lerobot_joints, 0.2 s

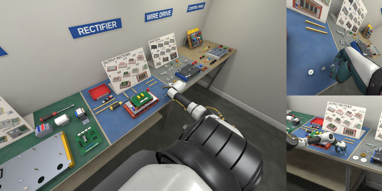R joints -3 49 73 23 -41 42, 404 -642 19, 7 -6 -100, 76 -64 9, 7, tips 17 31 107, 18 63 108, 6 43 74, -9 40 66, -22 39 59. Torso joints 447. Base. Head -39 48. Camera 52 -57 698, 52 -42 -75, -63 -77 0
{"j1.pos": -2.8, "j2.pos": 48.6, "j3.pos": 73.2, "j4.pos": 22.6, "j5.pos": -40.9, "j6.pos": 42.4, "grip.pos": 8, "thumb_x.pos": 17.1, "thumb_y.pos": 30.6, "thumb_z.pos": 106.6, "index_x.pos": 17.7, "index_y.pos": 63.0, "index_z.pos": 108.1, "middle_x.pos": 5.9, "middle_y.pos": 42.9, "middle_z.pos": 73.8, "ring_x.pos": -9.4, "ring_y.pos": 40.2, "ring_z.pos": 65.6, "little_x.pos": -21.6, "little_y.pos": 39.3, "little_z.pos": 58.8, "t1.pos": 447.3, "forward.pos": 0.0, "left.pos": 0.0, "turn_left.pos": 0.0, "pan.pos": -39.3, "tilt.pos": 48.0}

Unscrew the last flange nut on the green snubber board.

{"j1.pos": -2.4, "j2.pos": 47.3, "j3.pos": 81.8, "j4.pos": 16.8, "j5.pos": -50.3, "j6.pos": 49.4, "grip.pos": 8, "thumb_x.pos": 17.1, "thumb_y.pos": 30.7, "thumb_z.pos": 106.6, "index_x.pos": 17.6, "index_y.pos": 62.7, "index_z.pos": 108.0, "middle_x.pos": 5.8, "middle_y.pos": 43.4, "middle_z.pos": 73.7, "ring_x.pos": -9.4, "ring_y.pos": 40.4, "ring_z.pos": 66.2, "little_x.pos": -21.5, "little_y.pos": 39.3, "little_z.pos": 58.8, "t1.pos": 447.3, "forward.pos": -0.1, "left.pos": 0.0, "turn_left.pos": 0.0, "pan.pos": -39.2, "tilt.pos": 48.0}
